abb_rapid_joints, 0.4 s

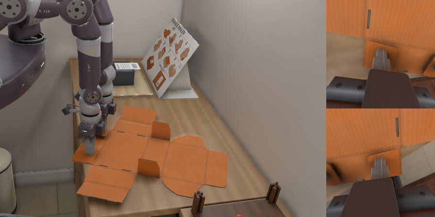R joints -23 40 39 98 -1 3 31, 349 -67 24, 0 0 -100, -12 -99 0, 0. L joints -21 43 36 97 1 4 14, 364 70 24, 0 0 -100, -11 -99 0, 0. Torso joints 840. Base. Camera 574 -1072 788, 0 87 -49, 99 5 11
T_ROB_R: MoveAbsJ [-23.0,40.4,39.4,97.6,-1.3,2.6,31.3], vmax, fine, tool0;
T_ROB_R: g_MoveTo 0.0;
T_ROB_L: MoveAbsJ [-21.4,42.8,36.2,97.0,0.8,4.0,14.1], vmax, fine, tool0;
T_ROB_L: g_MoveTo 0.0;
Set_torso [839.6];
Set_base [0.0,0.0,0.0];

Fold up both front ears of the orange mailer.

T_ROB_R: MoveAbsJ [-21.7,31.3,38.1,104.7,-0.2,5.8,27.0], vmax, fine, tool0;
T_ROB_L: MoveAbsJ [-20.0,34.4,35.1,102.7,1.2,7.3,10.9], vmax, fine, tool0;
T_ROB_L: g_MoveTo 15.0;
Set_base [0.1,-0.1,0.0];
